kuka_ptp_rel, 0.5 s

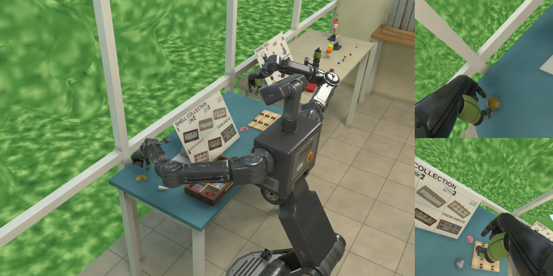R joints 146 80 -120 118 -97 83 -134, 423 -376 331, 0 0 -100, 98 -18 -1, 13, tips 14 27 125, 15 66 126, 6 44 74, -10 40 66, -22 39 60. L joints 80 37 -92 68 67 -47 32, 658 230 83, -1 0 -100, -99 15 1, 15, tips 15 -26 125, 15 -68 126, 6 -44 74, -10 -40 66, -22 -39 60. Torso joints 440. Base. Camera -590 1308 1398, 51 -64 -57, -78 -62 0

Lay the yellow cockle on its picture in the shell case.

R: PTP_REL {A1 0.07, A2 0.08, A3 0.04, A4 0.10, A5 0.00, A6 0.09, A7 0.01}
R: GRIP(12.4)
L: PTP_REL {A1 -1.67, A2 -4.44, A3 0.39, A4 -7.97, A5 -2.66, A6 0.27, A7 5.32}
L: GRIP(14.7)
